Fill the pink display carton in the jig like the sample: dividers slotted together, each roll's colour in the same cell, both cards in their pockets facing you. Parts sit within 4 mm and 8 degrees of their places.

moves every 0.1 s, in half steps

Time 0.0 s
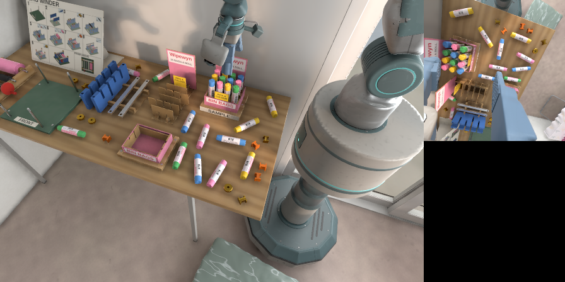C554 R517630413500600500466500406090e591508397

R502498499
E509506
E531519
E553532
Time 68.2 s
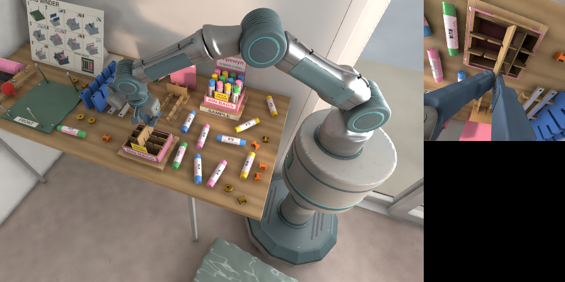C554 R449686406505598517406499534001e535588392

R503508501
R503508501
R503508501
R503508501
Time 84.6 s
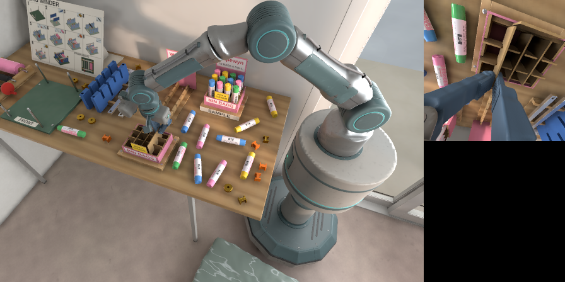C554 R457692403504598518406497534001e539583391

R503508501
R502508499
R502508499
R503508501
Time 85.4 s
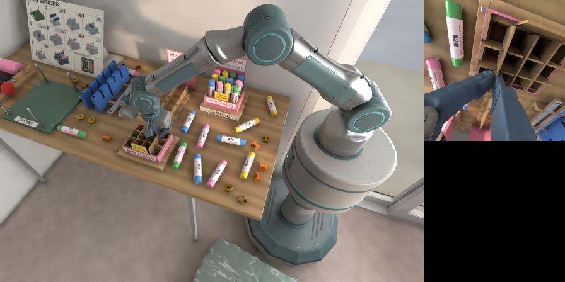C554 R457697403504598518406497534001e537585390

R503508501
R503508501
R503512501
R503496501
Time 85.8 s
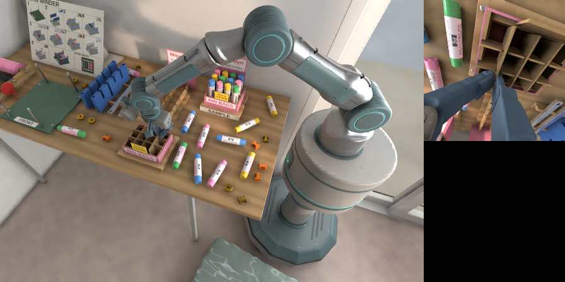C554 R457697403503598518406497534001e537586390

hold
hold
hold
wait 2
R503498501498500501510
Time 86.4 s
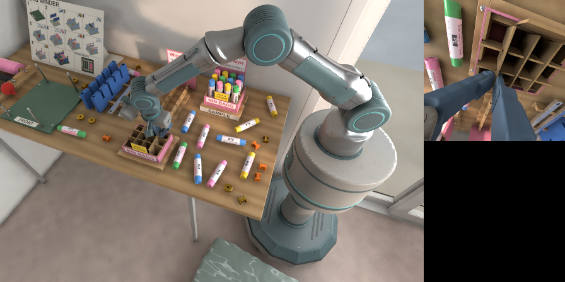C554 R457697403504598518406497534001e537586391

R503498501498500501503
hold
hold
hold
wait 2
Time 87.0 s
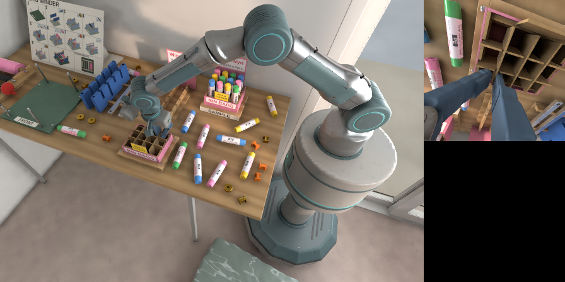C554 R457697403503598517406497534008e537585391

R503490501
R501480502
R503456501503500501500
R511442500504500499500
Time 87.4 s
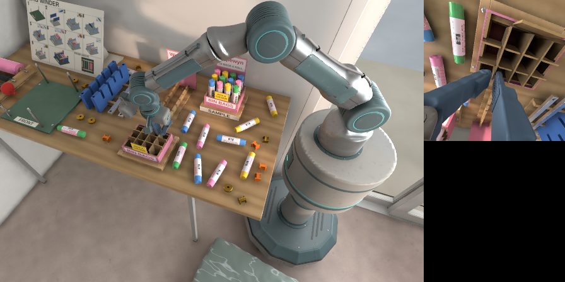C554 R457691403503598518406497534008e539584391

R534450500511498496500
R560474501521496492526
R587506500532494488500
R606530501537494485500
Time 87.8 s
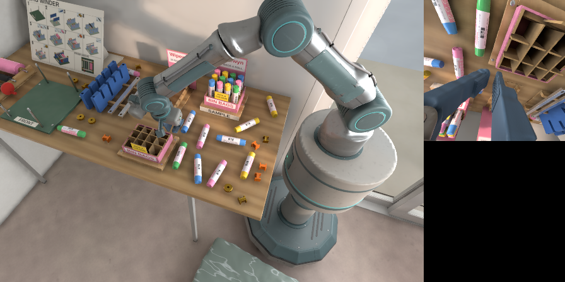C554 R471689403508593535405497530020e544576386

R613542502539494485500
R604540502537494486500
R580530502529496487500
R554518501518498491500
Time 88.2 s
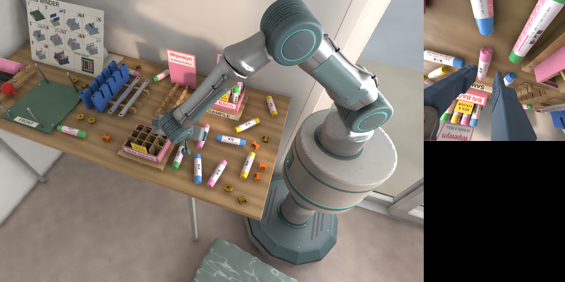C554 R490697403515581556404499526034e546575378

R528508503509500495500
hold
hold
hold
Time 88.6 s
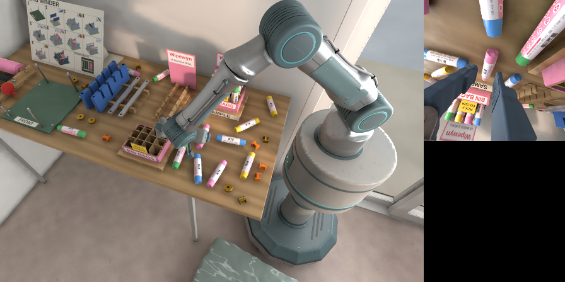C554 R492697403516580558404500526034e545576377

hold
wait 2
R504506499
R504516499
R504526501
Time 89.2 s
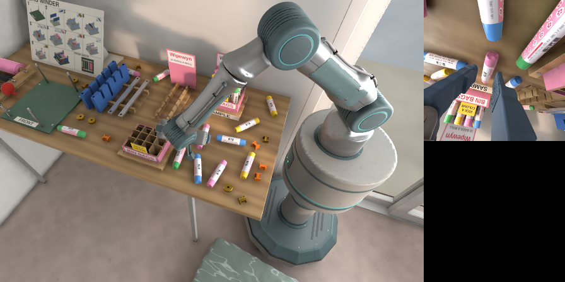C554 R492700403516580558404500527034e545577376

R504530501
R504528501500502500500
R506524498
R504514499
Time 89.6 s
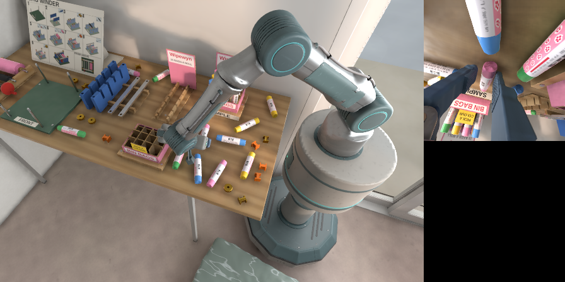C554 R492706403517580558404500527034e542581376

R504506501
R504502501
hold
hold
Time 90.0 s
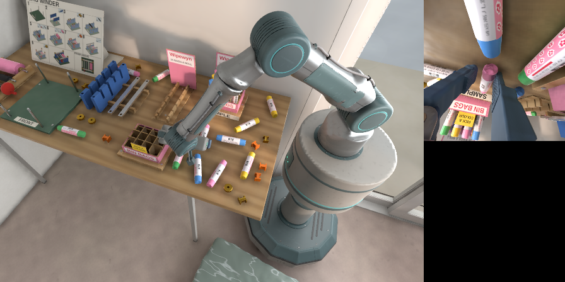C554 R493707403517580558404500527034e541582376

R502498501500500500486
hold
hold
hold
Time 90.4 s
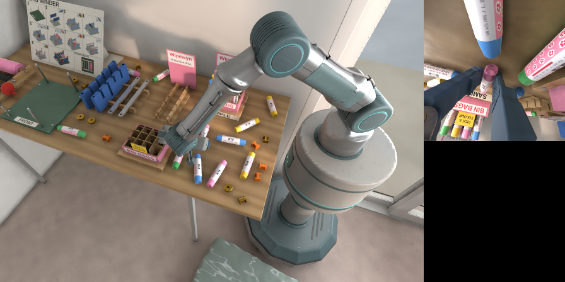C554 R493707403517580558404500527022e541582376

R502496499
hold
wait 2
R501490502
R498478501498500501500
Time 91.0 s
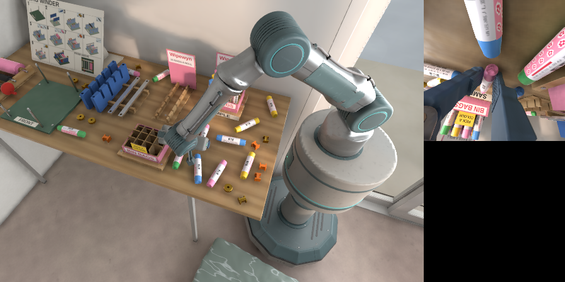C554 R493706403517580558404500527022e541581375

R489462499489500505500
R476448496479500508500
R459438493466500512500
R442434487454502515500
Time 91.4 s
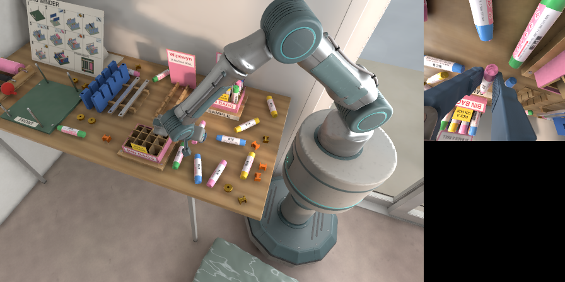C554 R487697402512588546404499527022e547574380

R433432484449502517500
R430432483445502518500
R428434484443502519500
R428434484443502519500
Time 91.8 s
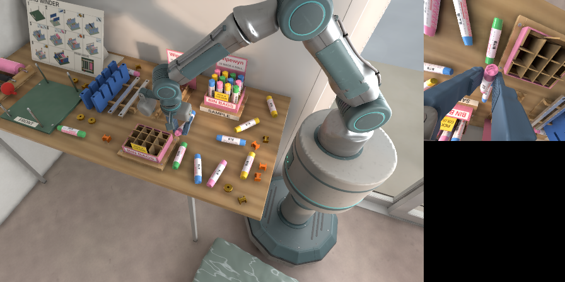C554 R473683398501600509404498529022e552568391

R428436484445502519500
R429438482445502519500
R429444482443500520500
R427448483442500521500
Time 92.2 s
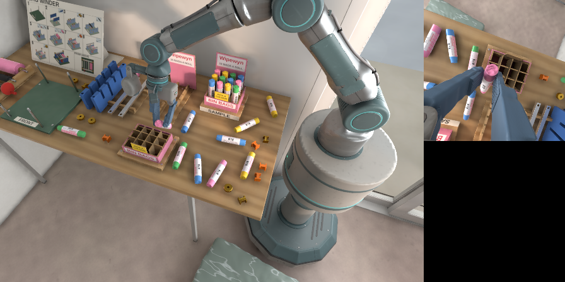C554 R457670394488595470405497531022e551570401

R428458485442502521500
R430466484443502520500
R436474485447502517500
R443480487452502515500
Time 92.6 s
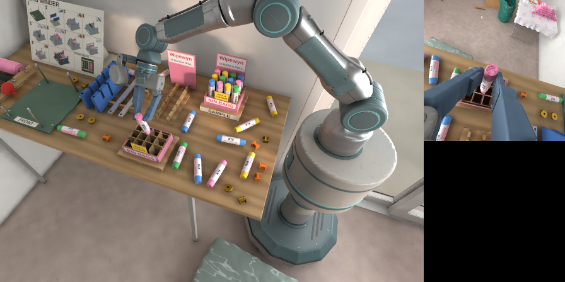C554 R442663391476574437406497533022e544580410

R461490492464502512500
R479498494477500508500
R492500496
hold
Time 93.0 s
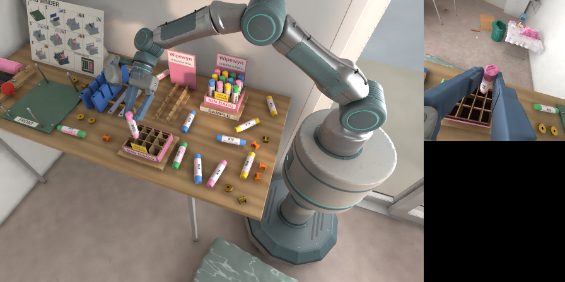C554 R436662390472560425406498533022e539588414

R502496499499502503500
hold
R502498499500500500500
hold
